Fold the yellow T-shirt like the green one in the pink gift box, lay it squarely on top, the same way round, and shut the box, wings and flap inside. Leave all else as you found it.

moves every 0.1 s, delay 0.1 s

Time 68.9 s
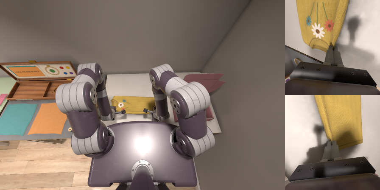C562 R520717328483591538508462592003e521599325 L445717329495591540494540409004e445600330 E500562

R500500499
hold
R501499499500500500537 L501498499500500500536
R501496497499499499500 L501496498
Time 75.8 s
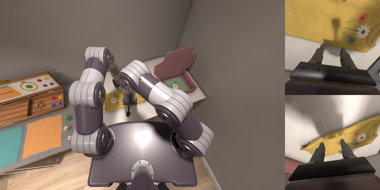C562 R474704344490594534401494487051e493583313 L458705378499600507405501468052e457588340 E500562

R489510504502490497500 L507511503
R492510504502491497500 L505510501500502500500
R495508504501493497500e496507502 L503508500500502500500e502512499
R497506503501495498500 L502506500500502501500
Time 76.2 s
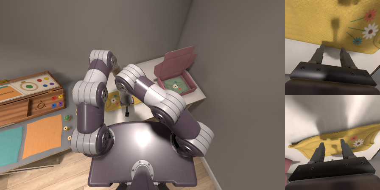C562 R470708346490594534403499475051e490588314 L460710379499600506404501472052e459593340 E500562

R499503501501497499500 L501503499
L501500499500500500500
hold
hold
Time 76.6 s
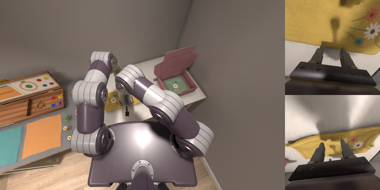C562 R469709347490593535404500472051e489588314 L460710379499600505404500472052e459594340 E500562

R501503499 L501502499
R501507499 L501506499
R501509500 L501509499
R501510500 L500511499
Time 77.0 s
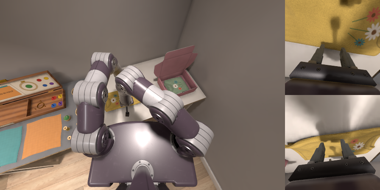C562 R469712347490593535404500472051e489591315 L460713379499600505404500472052e459596341 E500562

R502512499 L500512499
R501512499 L501511499
R501510500 L501509499
R501507499 L501507499
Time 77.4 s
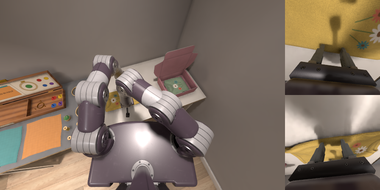C562 R469717347490593535404500472051e488596315 L460718379499600505404500472052e459600342 E500562

R501503499 L501504499
hold
hold
hold
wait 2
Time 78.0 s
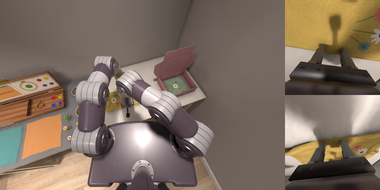C562 R469718347490593535404500472051e488597316 L460719379498600505404500472052e459601342 E500562

R501500499500500500495 L501501499500500500495
hold
R501500500500500500495 L501501499500500500495
R501499500 L501501499500500500495
R501499499500500500495
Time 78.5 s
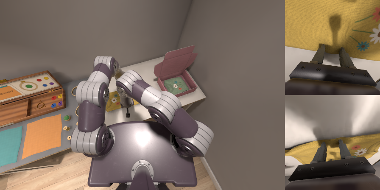C562 R469718347490593535404500472041e488597316 L460719379498600505404500472047e459601342 E500562

L501501499500500500495
R500499499500500501495
L501501499500500500495
R501499500500500500495
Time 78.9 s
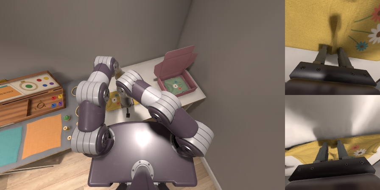C562 R469718347490593534404500472031e488597316 L460719379498600505404500472033e459601342 E500562

L501501499500500500495
R501500500500500500495
L500501498500500500495
R500499499500500500495
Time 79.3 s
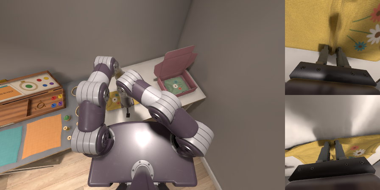C562 R469718347490593534404500472021e488597316 L460719379498600505404500472025e459601342 E500562

L501501499500500500495
R501499499501500500495
L501501498500500500495
R501499500500500500496
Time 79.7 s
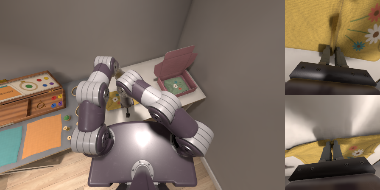C562 R469718347490593535404500472012e488597316 L460719379498600505404500473016e459601342 E500562

L501501499500500500495
R501500499500500500497
L500501499500500500497
hold
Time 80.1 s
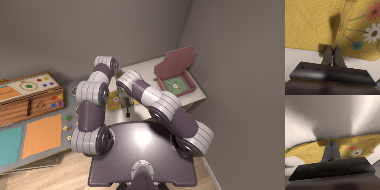C562 R469718347490593535404500472004e488597316 L460719379498600505404500473010e459601342 E500562

L501501498500499500497
hold
L500501498500500500500
hold
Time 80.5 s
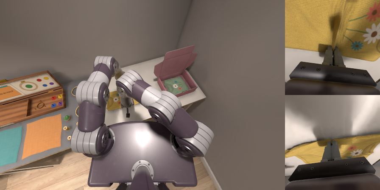C562 R469718347490593535404500472004e488597316 L460719379499600505404500472009e459601342 E500562

L501501499500500500497
hold
hold
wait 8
R500496499500500500492 L500496498500500500497
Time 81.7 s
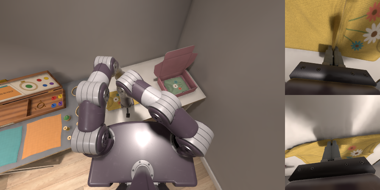C562 R469718347490593535404500472004e488597316 L460719379499600505404500472008e459601342 E500562

R501491499 L500491498
R501486499 L501486499500500500497
R501483499501500500500 L501483499
R501481499 L501481499
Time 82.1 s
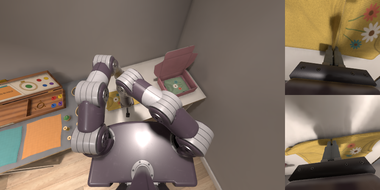C562 R470714347490593535404500473004e489592314 L460715379499600505404500472008e459597341 E500562

R501481499501500500500 L501480499501500500500
R501480499501500501500 L501479499
R501479499 L501479499
R502480498501500500500 L501479499500500501500
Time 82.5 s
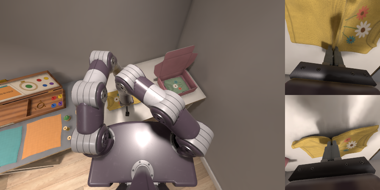C562 R469706347489593536404500472004e491584313 L460706379499600506404501472008e459589339 E500562

R502481499502500500500 L501480499501500501500
R501481499 L501481499
R501483499501499500500 L501483498
R501486498501500500500 L501485499
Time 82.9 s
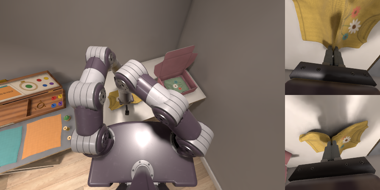C562 R469697347489592538404500472004e492578311 L460698379498600507404500472008e459583337 E500562

R501488499 L501487499501500500500
R501493499501500500500 L501492499
hold
hold
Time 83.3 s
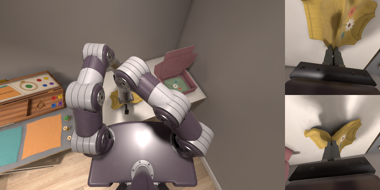C562 R470694347489591539404500472004e493575310 L460694379498600508404500472008e459580335 E500562

hold
R501499499
hold
hold
hold
R501499499 L501499499
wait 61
R501492499 L501492498
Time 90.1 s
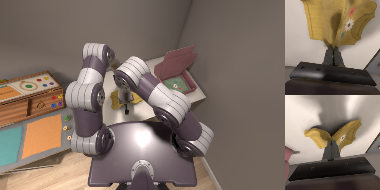C562 R470694347489591539404500472004e493575310 L460694379498600508404500472008e459580335 E500562

R502485498 L501485498
R502480497501500500500 L502480498501499500500
R502478498502499501500 L502478498
R502476498 L501475498501500501500
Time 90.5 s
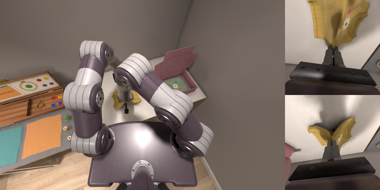C562 R470686346488591540404500471004e496569307 L460687378498600509404501472008e459574332 E500562

R502474498501500500500 L501473499501500501500
R501472498502500500500 L501471498
R502471498 L501470498501499500500
R502470498502500500500 L501469498
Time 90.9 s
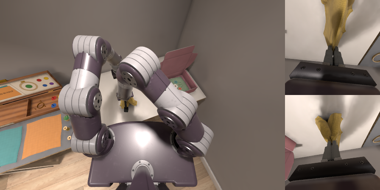C562 R470675346487590542404500471004e500560303 L460676377497599511404500471008e459566327 E500562

R502470498 L502469498501500501500
R502471498501500500500 L502469497501500501500
R502471498501499500500 L501470498
R502471498502499500500 L501471498501499500500
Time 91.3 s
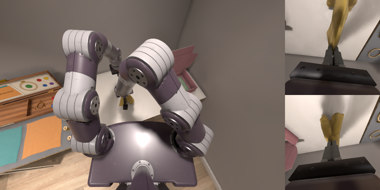C562 R470662345486589544405500470004e506551298 L461663377496599512404500471008e459558321 E500562

R502473497 L501472498
R501475497501500500500 L501474498501499501500
R501477498501500501500 L500477498
R501481499 L501480498501500500500
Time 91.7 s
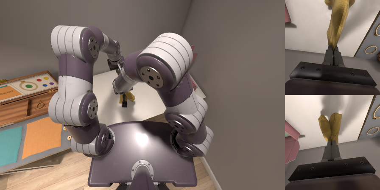C562 R471651345486588545405500470004e513545293 L461652376495599513405500470008e458552315 E500562

R501483499501500500500 L501483498
L501490498
R501496499 L500496499
hold
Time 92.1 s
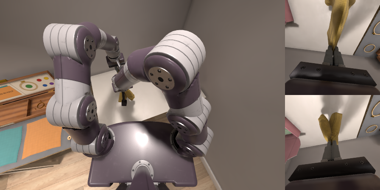C562 R471647345486588546405500470004e515543291 L461648376496599514405500470008e458550313 E500562

hold
hold
R500499498
hold
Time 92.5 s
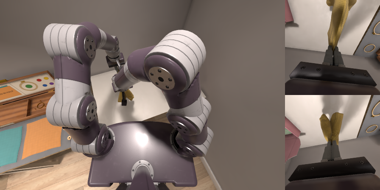C562 R471647345486588546405500470004e515543291 L461648376496599514405500470008e458550313 E500562

hold
hold
hold
hold
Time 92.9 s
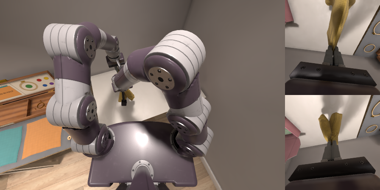C562 R471647345486588546405500470004e515543291 L461648376496599514405500470008e458550313 E500562

hold
hold
hold
hold
hold
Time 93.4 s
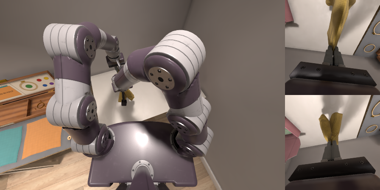C562 R471647345486588546405500470004e515543291 L461648376496599514405500470008e458550313 E500562

hold
B501497501
B502488502
B504476504
B506465507
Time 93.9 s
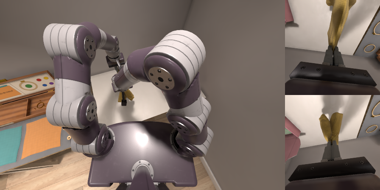C562 R472647345486588546405501470004e519543292 L461648376496599514405501470008e462550313 E500562

B508455509
B510446511
B511440512
B512436513
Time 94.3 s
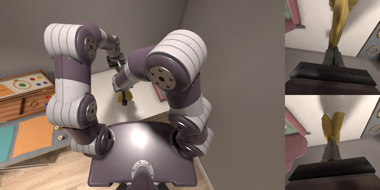C562 R471647345486588546405500470004e519543292 L461648376496599514405500470008e462550313 E500562

B512434513
B512435513
B512438512
B511443511
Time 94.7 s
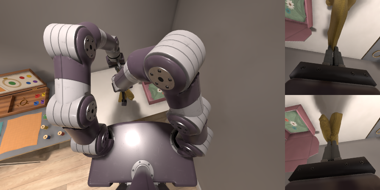C562 R470647345485588546405500470004e517543292 L460648376496599514405500470008e460550313 E500562

B509450510
B507459508
B505469506
B503481503
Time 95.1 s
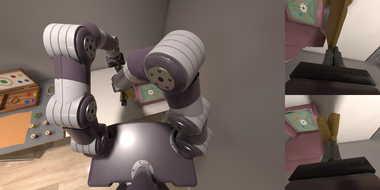C562 R470647344485588546405500470004e515543291 L460648376495599514405500470008e458550312 E500562

hold
hold
B500500500
hold
